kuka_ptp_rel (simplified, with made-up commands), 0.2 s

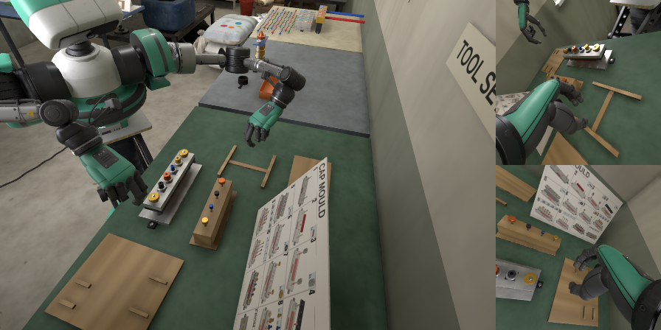R joints 131 45 -109 118 83 -60 55, 483 -59 196, -1 0 -100, 92 39 -1, 32, tips 15 23 124, 24 71 125, 6 71 125, -10 40 66, -22 39 60. L joints 59 77 -40 92 119 -94 -74, 435 367 134, -1 0 -100, 0 100 0, 31, tips 15 -24 125, 24 -70 126, 7 -70 126, -10 -40 66, -21 -39 60. Torso joints 233. Base. Camera 968 -104 702, -56 46 -70, 60 80 4

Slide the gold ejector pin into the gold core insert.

R: PTP_REL {A1 -2.26, A2 -10.38, A3 -0.61, A4 -6.77, A5 -3.85, A6 -2.51, A7 12.64}
R: GRIP(29.7)
R: SET_thumb({thumb_x 0.1, thumb_y 6.9, thumb_z -0.8})
R: SET_index({index_x 0.0, index_y -3.9, index_z -0.5})
R: SET_middle({middle_x 0.0, middle_y -3.9, middle_z -0.8})
L: PTP_REL {A1 0.01, A2 -0.07, A3 -0.02, A4 -0.05, A5 -0.05, A6 -0.01, A7 0.00}
